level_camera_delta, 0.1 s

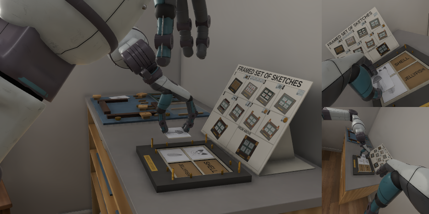R 31 47 567, 0 100 0, 38 0 93, 119, tips 21 -14 152, 30 130 154, 6 130 155. L 50 328 1065, 0 100 0, -97 0 -25, 50, tips 21 -22 153, 30 -90 155, 6 -94 154. Base. Camera 427, 0 24 97, 100 0 0

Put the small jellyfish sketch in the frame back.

R500500500500500500500t500500500i500500500m500500500 L510500439500501499485t501493499i500504499m500502499
